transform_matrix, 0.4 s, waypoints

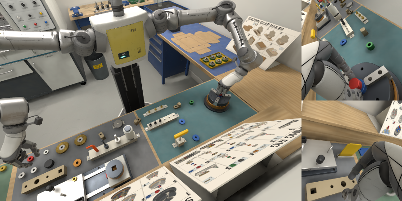R 474 -614 170, 0 1 -100, 71 -70 0, 10, tips 16 33 135, 17 71 136, 7 47 81, -11 43 71. L 562 391 101, 0 0 -100, 5 100 0, 10, tips 15 -31 134, 17 -68 136, 7 -47 76, -11 -43 68. Camera 897 -240 732, -60 27 -75, 47 88 -6
right matrix: 0.705 0.710 0.004 0.474 0.709 -0.705 0.008 -0.614 0.009 -0.002 -1.000 0.170; gripper: 0.010; thumb: 0.016 0.033 0.135; index: 0.017 0.071 0.136; middle: 0.007 0.047 0.081; ring: -0.011 0.043 0.071
left matrix: -0.999 0.052 0.000 0.562 0.052 0.999 0.005 0.391 0.000 0.005 -1.000 0.101; gripper: 0.010; thumb: 0.015 -0.031 0.134; index: 0.017 -0.068 0.136; middle: 0.007 -0.047 0.076; ring: -0.011 -0.043 0.068

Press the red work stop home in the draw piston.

right matrix: 0.705 0.710 0.004 0.474 0.710 -0.705 0.008 -0.614 0.009 -0.002 -1.000 0.170; gripper: 0.011; index: 0.017 0.072 0.136
left matrix: -0.999 0.052 -0.001 0.562 0.052 0.999 0.004 0.391 0.001 0.004 -1.000 0.105; gripper: 0.000; thumb: 0.015 -0.036 0.133; index: 0.017 -0.061 0.134; middle: 0.007 -0.047 0.072; ring: -0.011 -0.045 0.065
